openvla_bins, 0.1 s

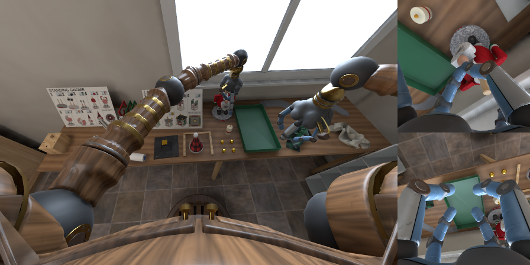R 402 1 585, 0 54 84, -57 -69 44, 54, tips 0 -36 179, 37 0 179, 0 37 179, -37 0 179. L 198 -238 912, -2 48 88, -100 1 -2, 0, tips 0 6 178, 140 0 162, 0 -7 178, -141 0 162. Base. Head 0 57. Camera 869, 0 -54 -84

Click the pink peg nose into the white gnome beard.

128 128 128 128 128 128 70 128 128 128 128 128 128 128 128 128 128 128 128 128 128 128 128 128 128 0 128 133 131 126 128 130 128 120 133 131 128 129 128 128 128 128 128
